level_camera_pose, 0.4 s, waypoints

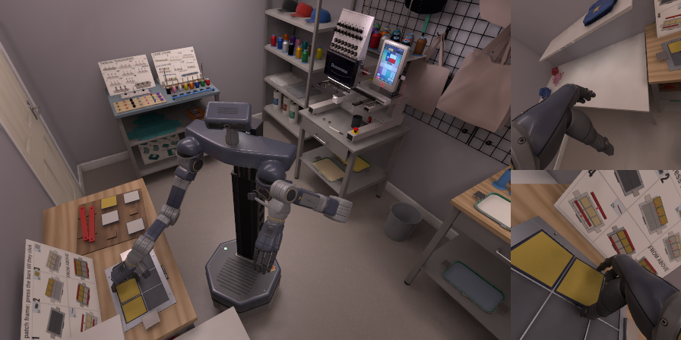R -558 1181 611, -11 99 7, -83 -5 -55, 57, tips 15 -2 125, 15 95 125, 6 45 63, -10 42 56, -22 42 50. L 28 860 555, 0 100 0, 43 0 90, 96, tips 15 12 123, 21 -106 124, 4 -106 125, -12 -107 122, -28 -104 102. Base. Camera 1203, 0 65 76, 100 0 0
R360795403489599507417495445057t500500500i500500500m500500500r500500500l500500500 L507715389500600500543500590096t500500500i500500500m500500500r500500500l500500500 B500500500

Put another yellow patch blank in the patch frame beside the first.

R361795403489599507417495445062t500495500i500504500r500499501
